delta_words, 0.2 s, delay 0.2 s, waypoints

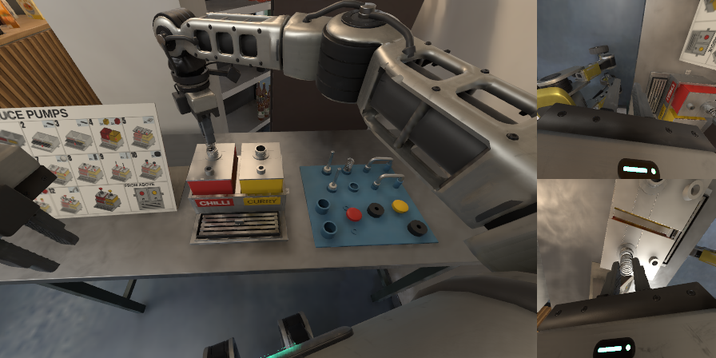R -150 296 404, 0 100 0, 54 0 -84, 21. L -262 237 93, 0 100 0, 10 0 100, 22. Base. Head -17 49. Camera 1268, 0 75 66, 100 0 0

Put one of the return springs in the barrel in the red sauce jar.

R down 20 tipaway 0 close 20 L up 1 near 1 tipaway 0 B500500500 E497499
